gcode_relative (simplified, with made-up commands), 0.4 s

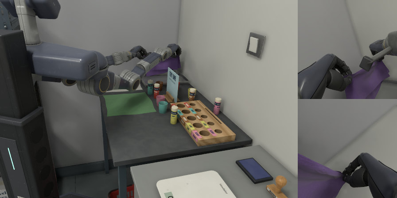R 861 -409 1024, 67 -33 -66, 70 0 71, 1, tips 13 40 125, 21 52 126, 4 59 124, -13 49 122, -28 51 109. L 769 -232 1021, 64 -51 -58, -67 0 -74, 0, tips 16 -41 122, 21 -55 125, 4 -54 124, -12 -51 122, -28 -52 109. Base. Camera -693 -636 1451, 87 22 -44, 26 -96 3

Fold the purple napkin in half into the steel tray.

T1 G91 G1 X0.0 Y0.0 Z0.0 A0.0 B0.0 C0.0 S0.0
T2 G91 G1 X0.0 Y0.0 Z0.0 A0.0 B0.0 C0.0 S0.5
